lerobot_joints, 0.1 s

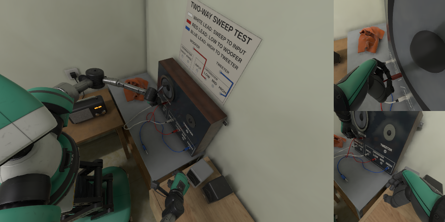R joints -48 147 21 103 -141 -16 -83, 501 -109 162, -12 36 -92, 82 57 11, 19, tips 15 30 124, 21 64 125, 4 64 125, -12 65 122, -28 67 109. L joints 64 59 -64 100 46 -94 154, 548 353 155, 52 -17 -84, 26 -90 34, 0, tips 17 -37 106, 20 -54 108, 6 -45 63, -10 -43 56, -22 -41 51. Torso joints 297. Base. Camera 368 -275 948, 21 58 -79, 97 -23 8
{"right_j1.pos": -48.1, "right_j2.pos": 147.0, "right_j3.pos": 20.7, "right_j4.pos": 103.3, "right_j5.pos": -141.1, "right_j6.pos": -15.9, "right_j7.pos": -83.2, "right_grip.pos": 20, "right_thumb_x.pos": 15.2, "right_thumb_y.pos": 29.9, "right_thumb_z.pos": 124.3, "right_index_x.pos": 21.0, "right_index_y.pos": 64.3, "right_index_z.pos": 125.5, "right_middle_x.pos": 4.0, "right_middle_y.pos": 63.7, "right_middle_z.pos": 125.5, "right_ring_x.pos": -12.5, "right_ring_y.pos": 64.8, "right_ring_z.pos": 121.8, "right_little_x.pos": -27.6, "right_little_y.pos": 66.7, "right_little_z.pos": 109.2, "left_j1.pos": 63.7, "left_j2.pos": 59.4, "left_j3.pos": -63.9, "left_j4.pos": 99.9, "left_j5.pos": 46.4, "left_j6.pos": -93.9, "left_j7.pos": 154.1, "left_grip.pos": 0, "left_thumb_x.pos": 17.1, "left_thumb_y.pos": -37.3, "left_thumb_z.pos": 105.7, "left_index_x.pos": 19.9, "left_index_y.pos": -54.0, "left_index_z.pos": 108.2, "left_middle_x.pos": 6.3, "left_middle_y.pos": -45.4, "left_middle_z.pos": 62.6, "left_ring_x.pos": -9.8, "left_ring_y.pos": -43.1, "left_ring_z.pos": 56.3, "left_little_x.pos": -21.9, "left_little_y.pos": -41.4, "left_little_z.pos": 51.3, "t1.pos": 297.3, "forward.pos": 0.0, "left.pos": 0.0, "turn_left.pos": 0.0}

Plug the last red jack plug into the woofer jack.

{"right_j1.pos": -48.6, "right_j2.pos": 147.5, "right_j3.pos": 20.7, "right_j4.pos": 102.5, "right_j5.pos": -141.0, "right_j6.pos": -16.3, "right_j7.pos": -82.9, "right_grip.pos": 20, "right_thumb_x.pos": 15.1, "right_thumb_y.pos": 29.1, "right_thumb_z.pos": 124.0, "right_index_x.pos": 21.0, "right_index_y.pos": 64.1, "right_index_z.pos": 125.1, "right_middle_x.pos": 4.0, "right_middle_y.pos": 63.1, "right_middle_z.pos": 125.0, "right_ring_x.pos": -12.5, "right_ring_y.pos": 65.5, "right_ring_z.pos": 121.7, "right_little_x.pos": -27.5, "right_little_y.pos": 66.6, "right_little_z.pos": 109.2, "left_j1.pos": 64.3, "left_j2.pos": 58.5, "left_j3.pos": -63.8, "left_j4.pos": 98.0, "left_j5.pos": 46.0, "left_j6.pos": -93.3, "left_j7.pos": 153.1, "left_grip.pos": 0, "left_thumb_x.pos": 18.6, "left_thumb_y.pos": -46.4, "left_thumb_z.pos": 101.4, "left_index_x.pos": 20.6, "left_index_y.pos": -44.2, "left_index_z.pos": 102.7, "left_middle_x.pos": 6.3, "left_middle_y.pos": -44.9, "left_middle_z.pos": 63.0, "left_ring_x.pos": -9.9, "left_ring_y.pos": -42.7, "left_ring_z.pos": 56.4, "left_little_x.pos": -21.6, "left_little_y.pos": -41.5, "left_little_z.pos": 51.3, "t1.pos": 297.1, "forward.pos": 0.2, "left.pos": 0.0, "turn_left.pos": 0.0}
